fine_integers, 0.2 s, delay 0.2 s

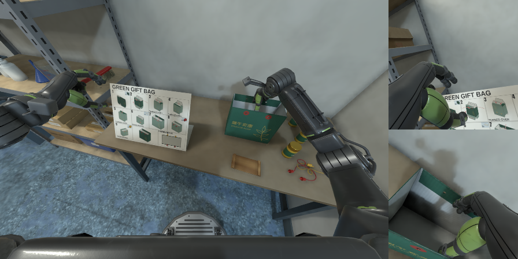R 599 -304 968, -1 -1 -100, 95 -31 -1, 79, tips 13 4 126, 21 101 126, 5 94 127, -12 102 123, -27 101 104. L 448 294 1153, 64 -33 -70, -77 -17 -62, 58, tips 15 -10 124, 24 -83 126, 6 -83 125, -10 -41 66, -22 -39 59. Base. Head 0 50. Camera 97 1 1391, 64 0 -77, 0 -100 0
59870,-30438,96844,-25376,-18464,217,7883,1286,380,12607,2119,10117,12570,470,9408,12687,-1209,10201,12258,-2747,10110,10404,44844,29402,115311,-19621,18687,-10942,5803,1515,-1014,12408,2377,-8323,12578,599,-8311,12481,-960,-4068,6562,-2174,-3945,5921,0,0,0,-12,8713

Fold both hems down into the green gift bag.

59880,-30458,96337,-25316,-18495,274,9311,1551,-781,12441,2103,10239,12496,441,10351,12539,-1211,10551,12174,-2754,10345,10285,44919,29375,115294,-19619,18688,-10942,5804,1524,-1045,12487,2331,-8220,12495,594,-8245,12488,-961,-4069,6486,-2159,-3946,5927,2,-3,1,3,8707
